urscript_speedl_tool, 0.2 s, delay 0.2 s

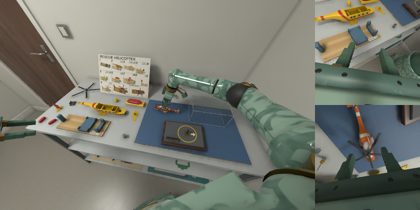R 57 493 494, -18 98 6, -33 -1 -94, 60. L -533 387 240, 63 58 52, 63 0 -77, 56. Base. Head -19 46. Camera 1377, 0 72 70, 100 0 0

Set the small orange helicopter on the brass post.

speedl(in_tool([0.000, -0.001, 0.101, 0.00, 0.00, 0.00]), a=5) # right
rq_move(116) # right
speedl(in_tool([0.000, 0.000, 0.000, 0.00, 0.00, 0.00]), a=5) # left
rq_move(125) # left
set_base([0.000, 0.000, 0.00])
set_head([0.00, 0.00])
